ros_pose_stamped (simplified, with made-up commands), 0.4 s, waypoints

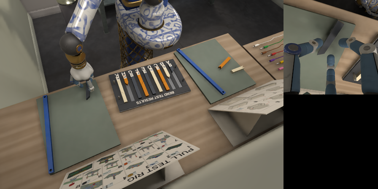R 332 -471 59, -1 -3 -100, 28 96 -3, 37, tips 0 -27 147, 23 13 146, -23 13 147. Base. Camera 839 -447 751, -44 23 -87, 43 90 3
pose: {position: {x: 0.3324, y: -0.4711, z: 0.0587}, orientation: {x: -0.139, y: -0.990, z: 0.014, w: 0.003}}
gripper: {position: 0.0372}
thumb: {thumb_x: 0.0000, thumb_y: -0.0265, thumb_z: 0.1470}
index: {index_x: 0.0230, index_y: 0.0133, index_z: 0.1465}
middle: {middle_x: -0.0230, middle_y: 0.0135, middle_z: 0.1466}
base: {forward: 0.0000, left: 0.0000, turn_left: 0.000}

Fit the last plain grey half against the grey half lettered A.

pose: {position: {x: 0.3323, y: -0.4700, z: 0.0261}, orientation: {x: -0.139, y: -0.990, z: 0.015, w: 0.002}}
gripper: {position: 0.0377}
index: {index_x: 0.0228, index_y: 0.0131, index_z: 0.1464}
middle: {middle_x: -0.0232, middle_y: 0.0139, middle_z: 0.1471}
base: {forward: 0.0000, left: 0.0001, turn_left: 0.000}
